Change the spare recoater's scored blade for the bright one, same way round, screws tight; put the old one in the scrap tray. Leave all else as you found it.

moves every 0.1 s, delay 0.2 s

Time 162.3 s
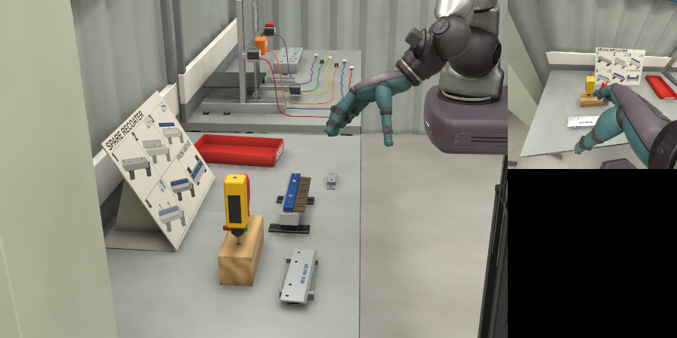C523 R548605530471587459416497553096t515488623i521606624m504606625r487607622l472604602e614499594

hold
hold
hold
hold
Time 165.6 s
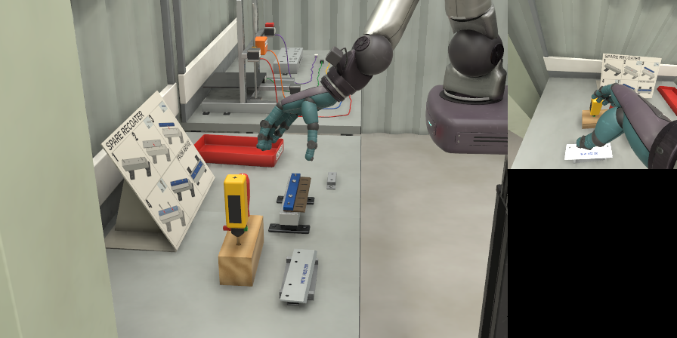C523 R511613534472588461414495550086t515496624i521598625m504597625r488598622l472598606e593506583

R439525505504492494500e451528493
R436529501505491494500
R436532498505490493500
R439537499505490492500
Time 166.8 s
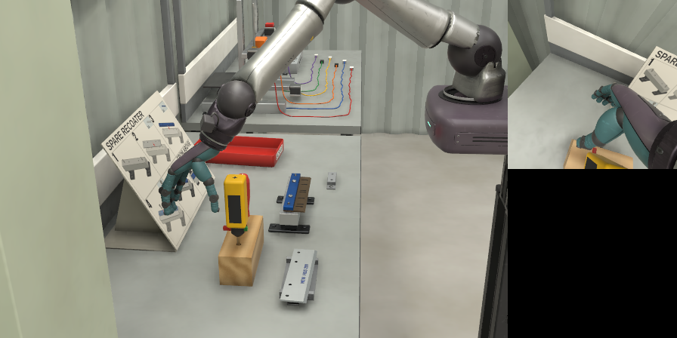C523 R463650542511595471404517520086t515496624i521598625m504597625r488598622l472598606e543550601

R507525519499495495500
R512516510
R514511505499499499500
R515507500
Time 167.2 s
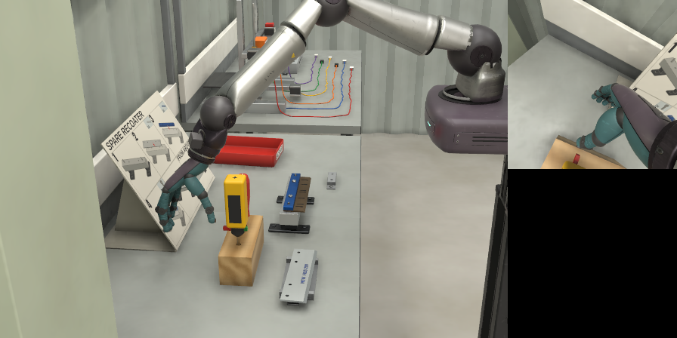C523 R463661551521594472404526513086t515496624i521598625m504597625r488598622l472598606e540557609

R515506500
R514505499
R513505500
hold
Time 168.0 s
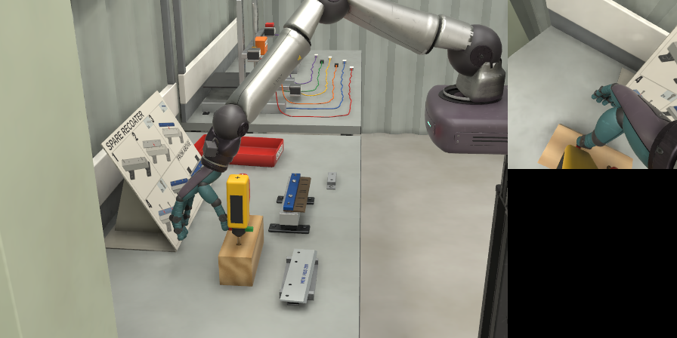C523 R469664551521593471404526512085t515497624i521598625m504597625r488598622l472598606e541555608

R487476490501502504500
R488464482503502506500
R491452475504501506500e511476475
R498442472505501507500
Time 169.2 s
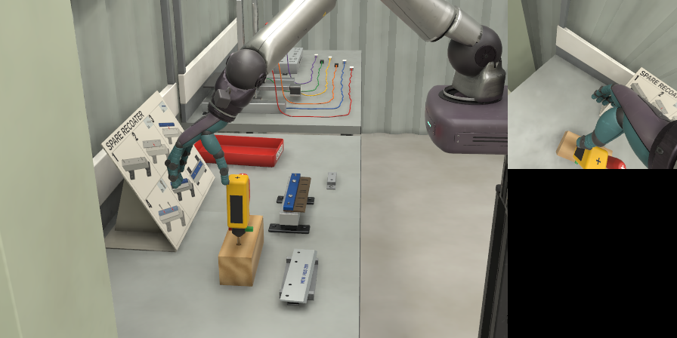C523 R474627539506599487401508515086t515496624i521598625m504597625r488598622l472598606e558527595

R531502520509498504500
R520503513
R511502507503499501500
hold
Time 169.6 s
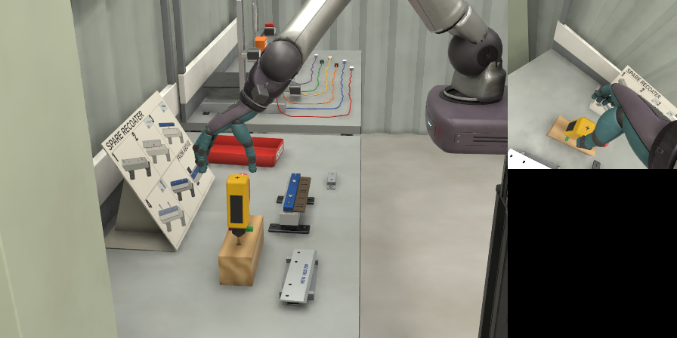C523 R487626546500600499401500513086t515496624i521598625m504597625r488598622l472598606e567519593

R502499502501500500500
hold
hold
R502508501t500506500i500494500m500495500r500495500l500499500
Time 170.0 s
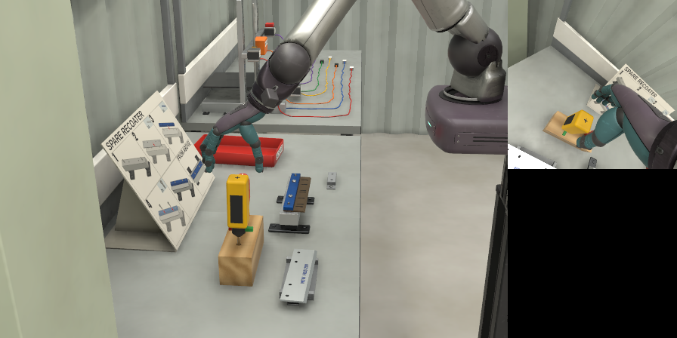C523 R488626547500600500401500513086t515496624i521598625m504597625r488598622l472598606e567519593

R502516501
R503524501t500506500i500494500m500495500r500495500l500499501
R503527501t500506500i500494500m500495500r500495500l501490504
R503527501t500506500i500494500m500495500r500495500l501485503
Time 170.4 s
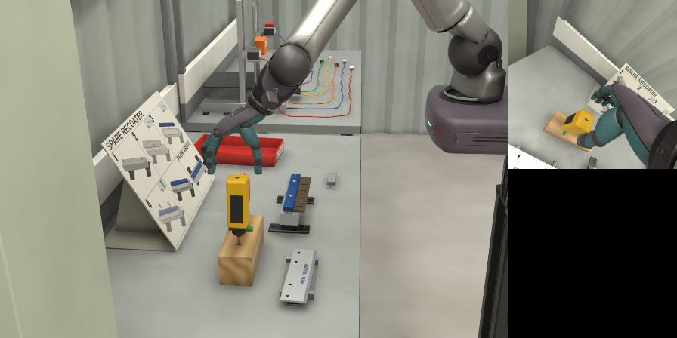C523 R488630547500600500401500513075t515502624i521592625m504593625r488593622l472597606e566521591

R503525501t500506500i500494500m500495500r500495500l500489502
R502523502t500505500i500494500m500495500r500495500l500495500e493510487
R502520502t500505500i500494500m500495500r500495500l500495500e494510488
R502519501t500505500i500495500m500495500r500495500l500494500
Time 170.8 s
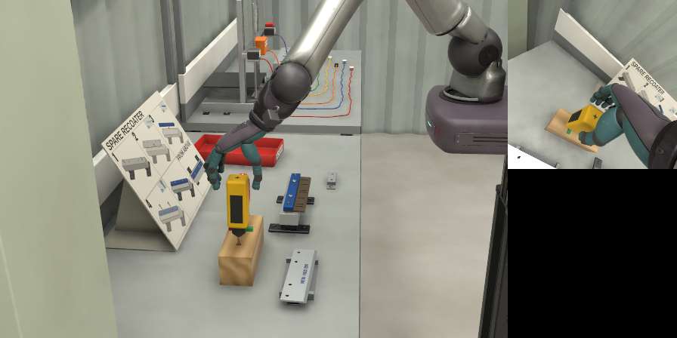C523 R488638547500600500401500513063t515508624i521585625m504587625r488588622l473584609e563524588

R502517501t500504500i500495500m500495500r500495500l500495500
R501512501t500504500i500495500m500495500r500495500l500495500
Rt500504500i500495500m500495500r500495500l500494500
Rt500504500i500495500m500495500r500495500
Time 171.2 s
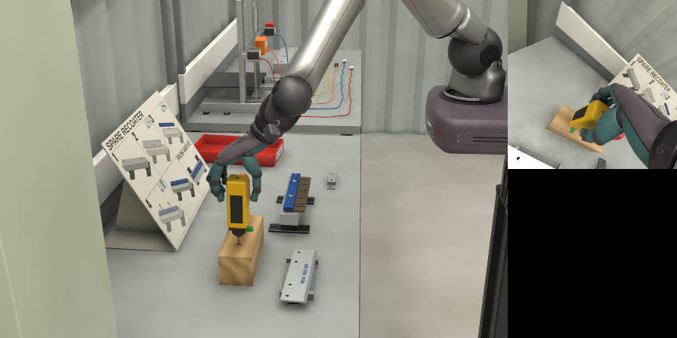C523 R488644547500600500401500513050t515514624i521578625m504580625r488581622l473577609e561527585

Rt500504500i500495500m500495500r500495500l500495500
Rt500504500i500495500m500495500r500495500l500495500
Rt500504500i500501500m500495500r500495500l500495500
R502499501t500499500i500501500m500495500r500495500l500495500
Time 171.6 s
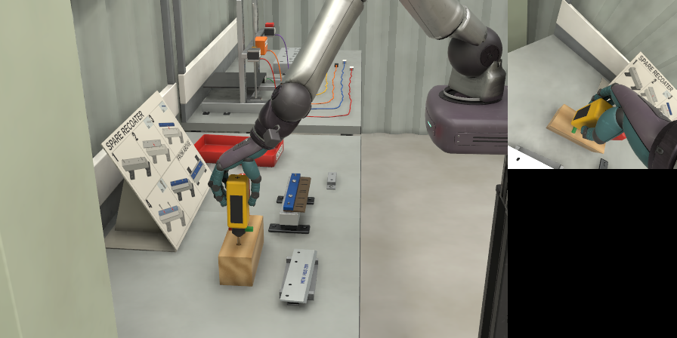C523 R488645547500600500401500513040t515518624i521573625m504574625r488574622l472570609e561527585

Rt500504500i500497500m500499500r500494500l500501500
Rt501516497i500490498m500496498
R502498501t502527493i500485497m500494498r500497499
R502489501t502530491i499484496m500492497r500495499
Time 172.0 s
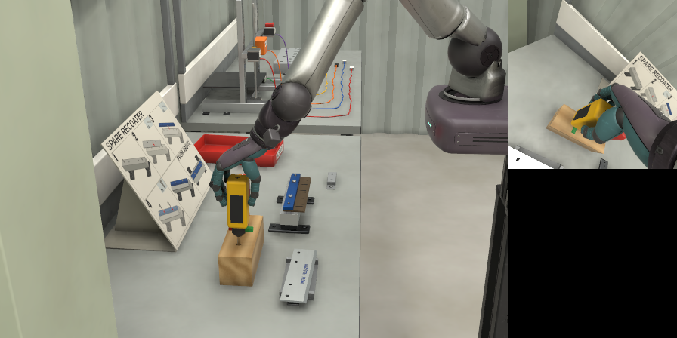C523 R488645547500600500401500513039t515518624i521573626m504573626r488569622l472568609e561527585

R501477501t502530491i499483495m500490497l500499500
R501463501i499482495l500498500
R502455501
R503455502
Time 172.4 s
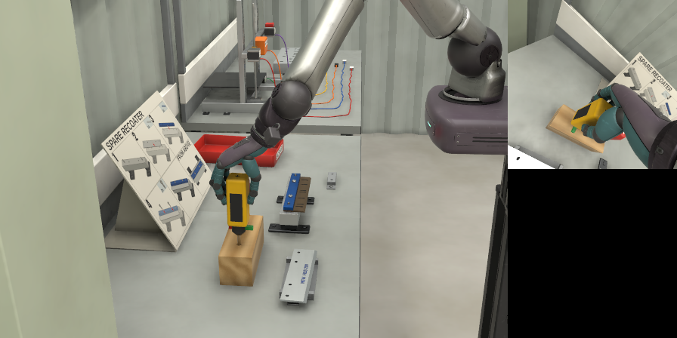C523 R489640547500600500401500513036t516521624i520572625m504572625r487568622l472568609e563525587

R506460502500499500500
R515467507500496500500
R525473514500492500500
R536477526500487500500
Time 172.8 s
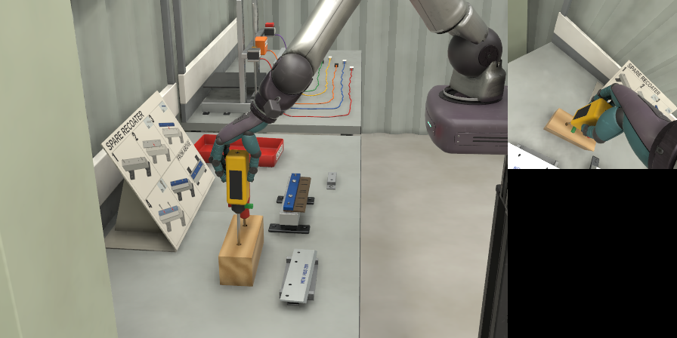C523 R490628547500600500401500512036t516521624i520572625m504572625r487568622l472567609e568518593

R544480538500483500500
R546483549500481500500t500530491r501495499e547469531
R544486556500481500500
R539489562500482500500
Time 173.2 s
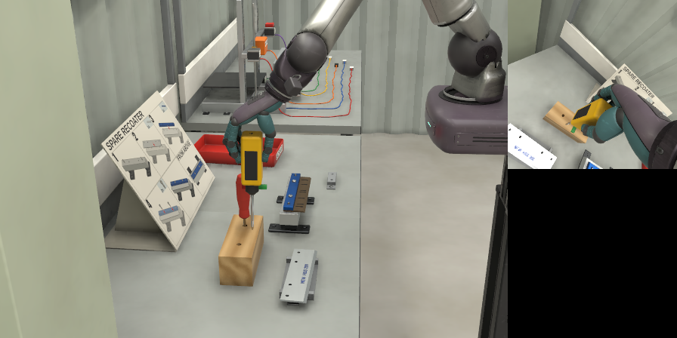C523 R500622555500600500400500498036t516521624i520572625m504572625r487568622l472567609e581509601

R534492564500483500500
R527496559500485500500
R520498552500488500500
R515499546500489500500
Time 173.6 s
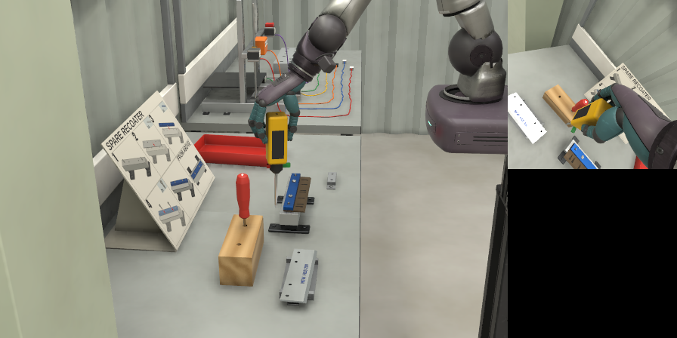C523 R512619574500600500402500479036t516521624i520572625m504572625r487568622l472567609e594503613

R512500546500490500500
R511502548500489500500
R509504547500490500500
R507506539500491501500
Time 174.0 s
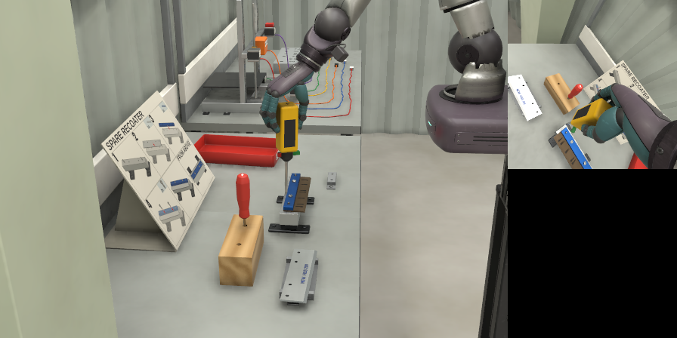C523 R517619589500600500406501467036t516521624i520572625m504572625r487568622l472567609e598505633

R505506528500493501500t499530491e507527554
R503504515e504521537
R501502507500497500500e501515524
Re500510514
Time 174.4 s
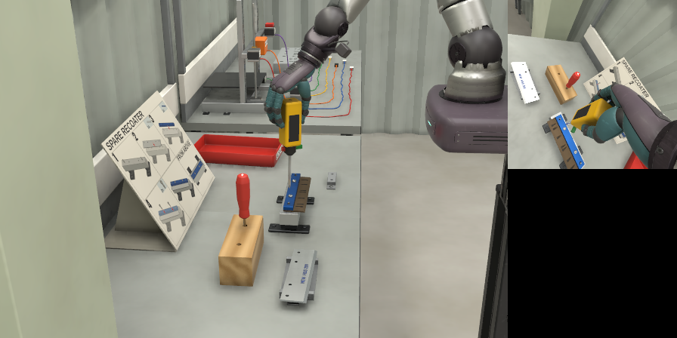C523 R519622601500600500410500457036t515521624i520572625m504572625r487568622l472567609e601513651

hold
Re500506508
hold
hold
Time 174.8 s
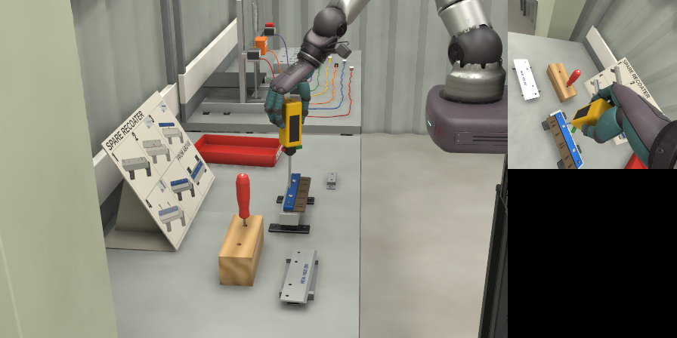C523 R519622602500600500410500456036t515521624i520572625m504572625r487568622l472567609e601516655

hold
hold
hold
hold
R502499500
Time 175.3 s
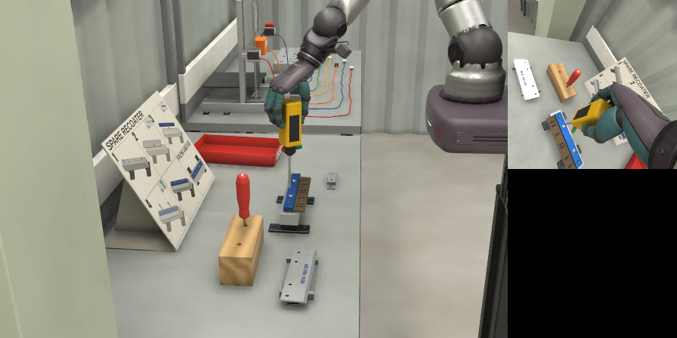C523 R519622602500600500410500456036t515521624i520572625m504572625r487568622l472567609e601516656

R502499499
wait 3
R501504500
R500508500501500499500
R500511500502500499500
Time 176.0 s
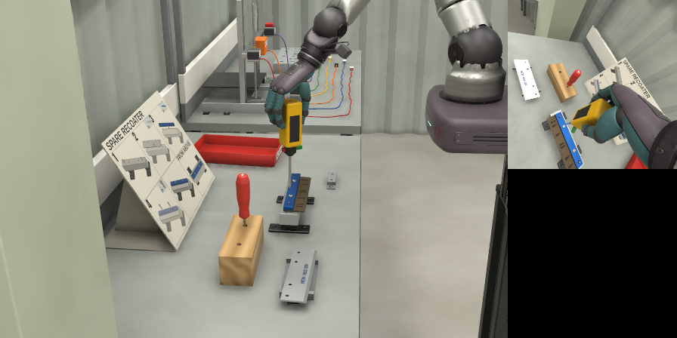C523 R519622602500600500410500456036t515521624i520572625m504572625r487568622l472567609e600516655

R500511499502500499500
R500510500
R501509500
R501509500
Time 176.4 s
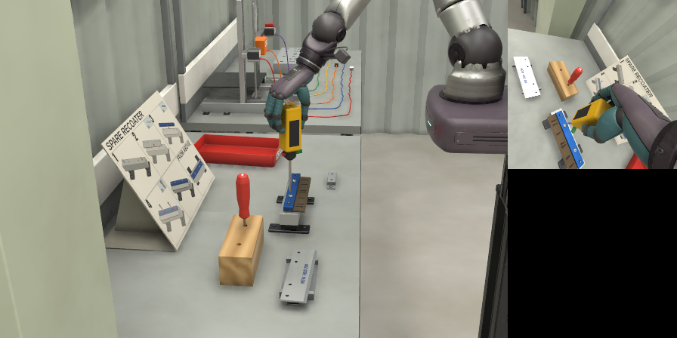C523 R519626602501600502410502456036t515521624i520572625m504572625r487568622l472567609e597515652

R501508500
R502508500t499530491i500483496m501491498r501494498
R502510501
R502510501500500499500
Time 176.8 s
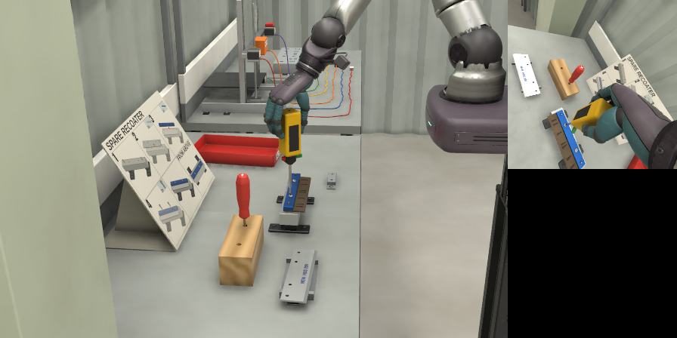C523 R519628601501600502410502456036t515521624i520572625m504572625r487568622l472567609e595515650

Rt503530491r500496499
hold
hold
R501508503
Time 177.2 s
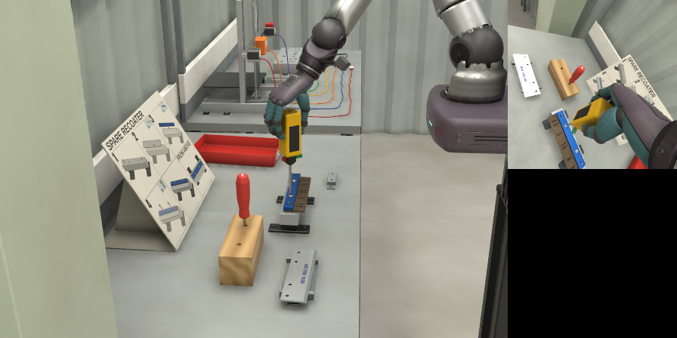C523 R519628601501600502410502456036t516521624i521572625m505571625r487568621l472567609e594514649

hold
hold
hold
R502508504
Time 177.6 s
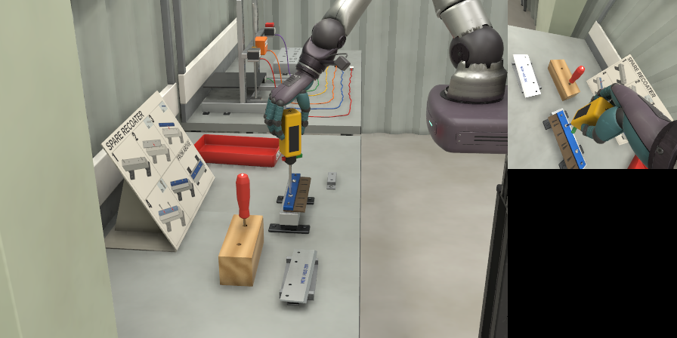C523 R519628601501600502410502456036t517521624i521572625m505571625r487567621l472567609e594515650

hold
hold
R502508503
hold
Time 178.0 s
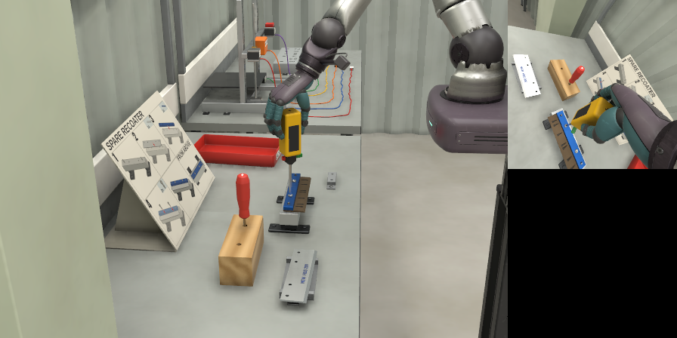C523 R519628601501600502410502456036t517521624i521572625m505571625r487567621l472567609e594515650

hold
hold
hold
R502508503
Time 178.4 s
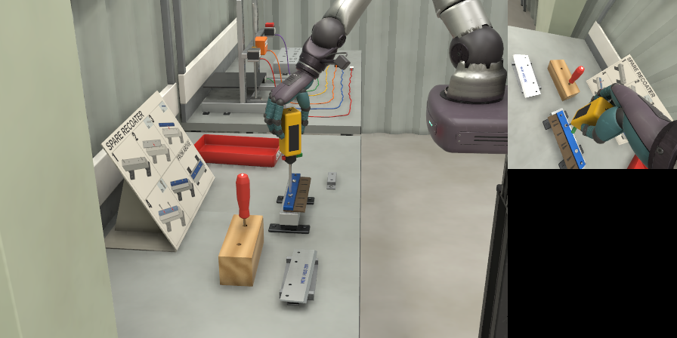C523 R519628601501600502410502456036t517521624i521572625m505571625r487567621l472567609e595515650

hold
hold
hold
hold
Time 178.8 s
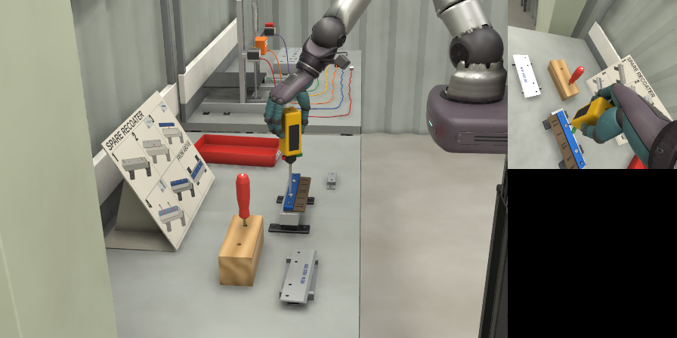C523 R519627601501600502410502456036t517521624i521572625m505571625r487567621l472567609e595515650

hold
hold
R501509504
hold
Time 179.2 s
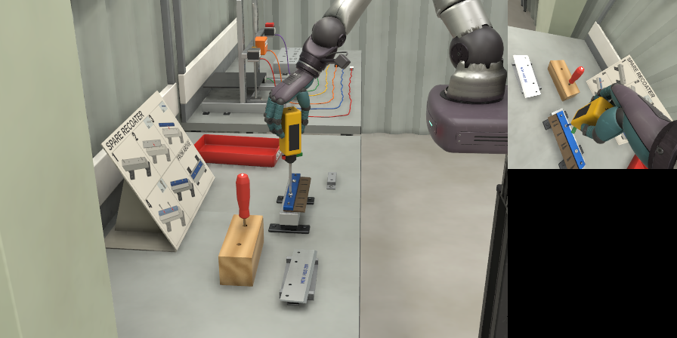C523 R519627601501600502410502456036t518521624i521572625m505571625r487567621l472567609e595515650

hold
hold
hold
hold
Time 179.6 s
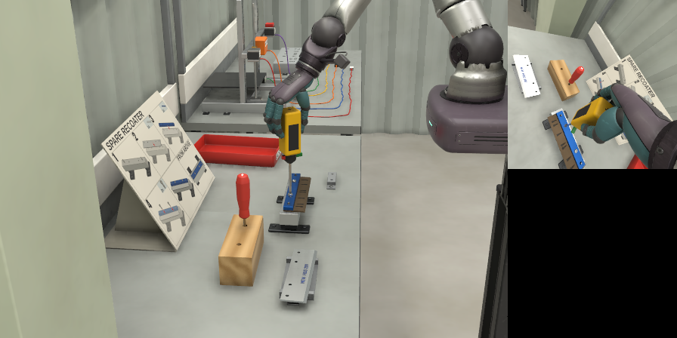C523 R518627601501600502410502456036t518521624i521572625m505571625r487567621l472567609e595515651

R502503503
R502497503
R502492503
R502487504
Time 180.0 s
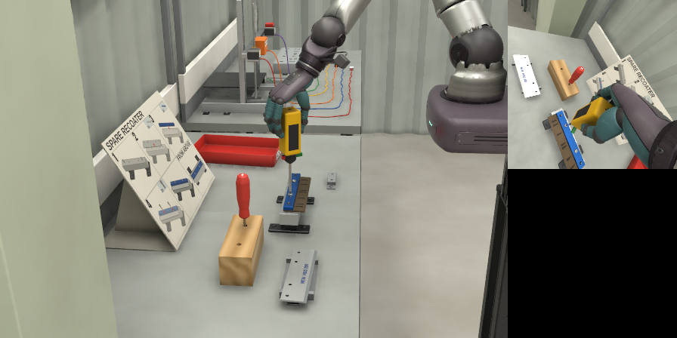C523 R519627601501600502410502456036t517521624i521572625m505572625r487567621l472567609e596516652

R503482509
R505480518e524518534
R507483531e530531548
R507488542e535544557
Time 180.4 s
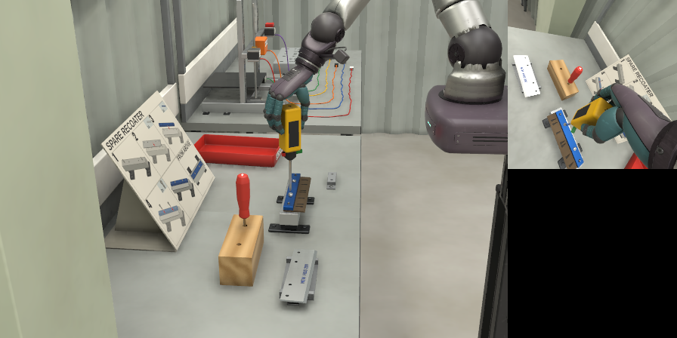C523 R519624603502600502410503456036t517521624i521572626m505572626r487567622l472567609e600518658

R507496547e535548554
R508502545e531549546
R507507535e523543536
R505510525e515533525
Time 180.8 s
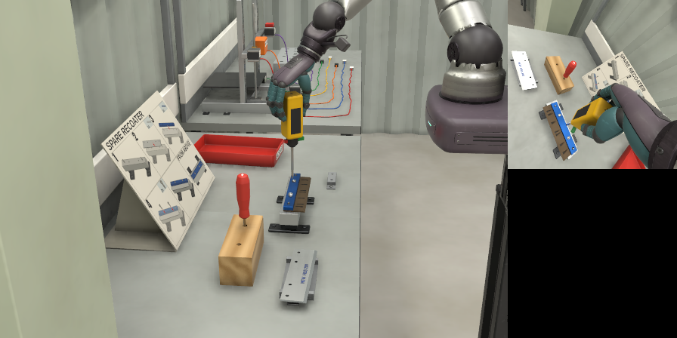C523 R521621617502600502410503456036t517521624i521572626m505572626r487567622l472567609e611532675

R503508515
hold
hold
hold
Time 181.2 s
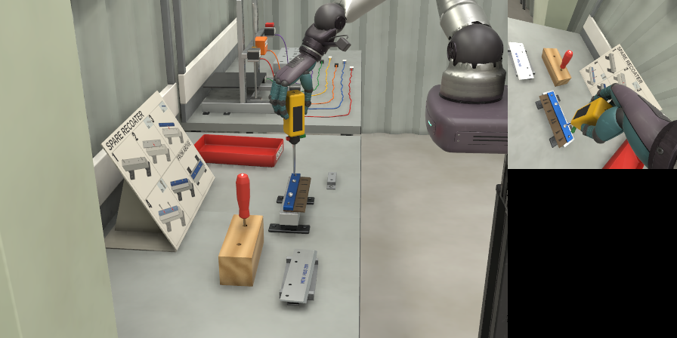C523 R522624624502600502410503456036t517521624i521572626m505572626r487567622l472567609e615540681

hold
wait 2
R501504500499500500500
R501508501498500501500
R501511501
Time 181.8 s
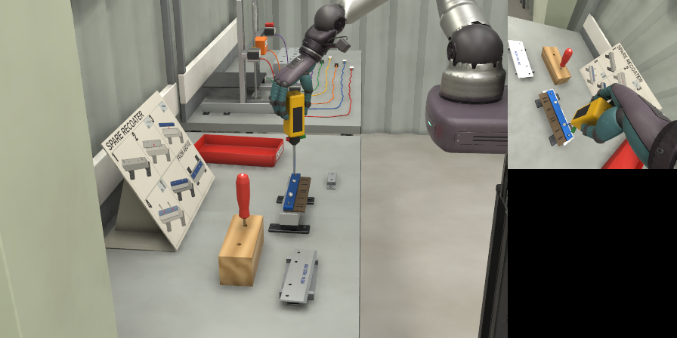C523 R522625624502600502410503456036t517521624i521572626m505572626r487567622l472567609e615541681

R501510500
R501509499
R501508499
R502508500
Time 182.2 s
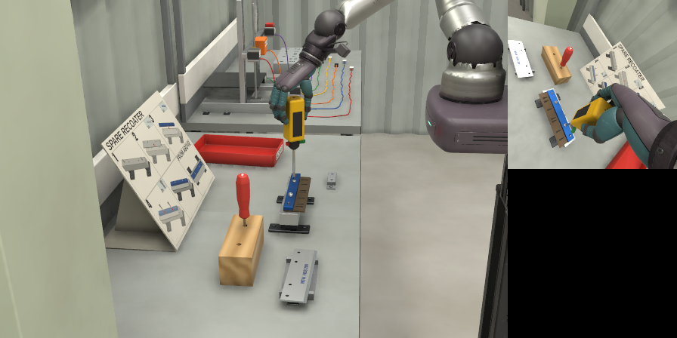C523 R522628624501600500410501456036t517521624i521572626m505572626r487567622l472567609e614543682

R502510501
R502510501
hold
hold
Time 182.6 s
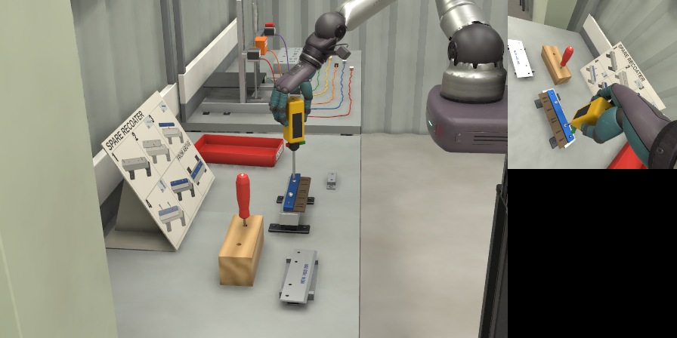C523 R522628624500600500410500456036t517521624i521572625m505572625r487567621l472567609e614543682

hold
R502509501
hold
hold
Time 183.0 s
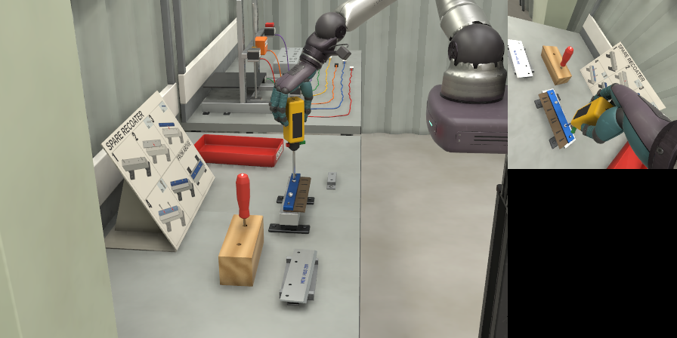C523 R522628624500600500410500456036t517521624i521572625m505572625r487567621l472567609e614543682

R501509501
hold
R501509501
hold
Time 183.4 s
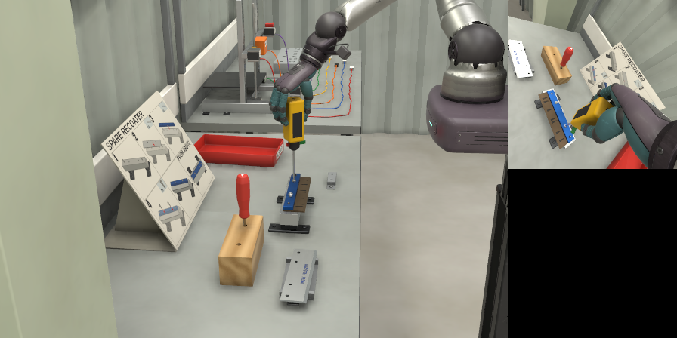C523 R522628624500600500410500456036t518521624i521572625m505572625r487567621l472567609e614543682

R502509501
R502509501
hold
hold
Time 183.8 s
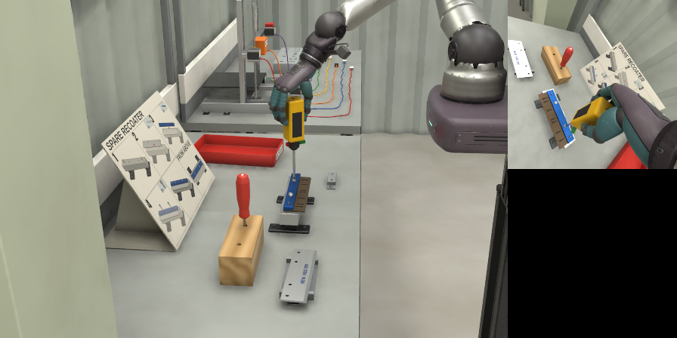C523 R522628624500600500410500456036t518521624i521572625m505572625r487567621l472567609e614543682

R502509501
hold
R502509502
hold
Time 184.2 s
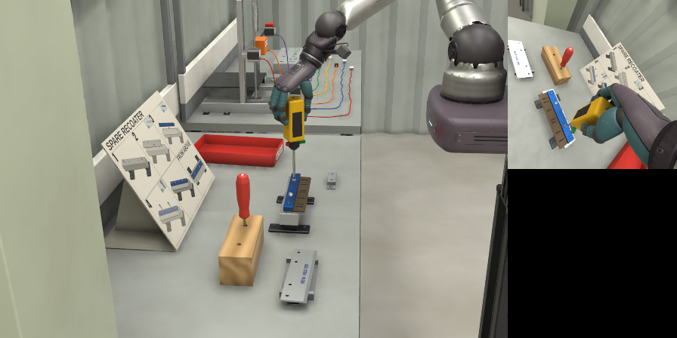C523 R522627624500600500410500456036t518521624i521572625m505572625r487567621l472567609e614542682

R501509502
hold
hold
R502509501
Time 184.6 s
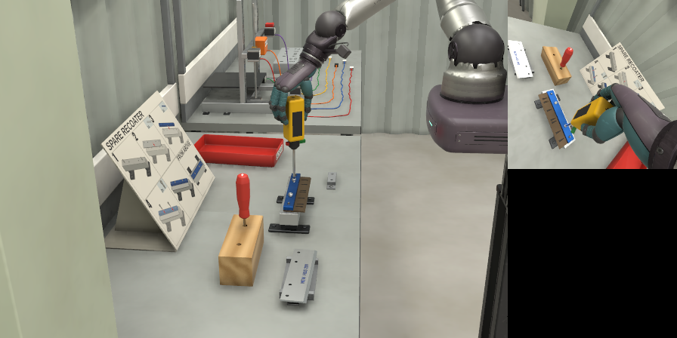C523 R522627624500600500410500456036t518521624i521572625m505572625r487567621l472567609e614543682

hold
hold
hold
hold
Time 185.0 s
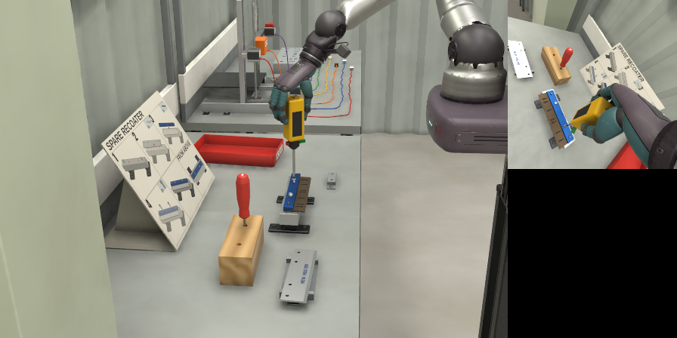C523 R522627624500600500410500456036t518521624i521572625m505572625r487567621l472567609e614543682

hold
hold
hold
hold
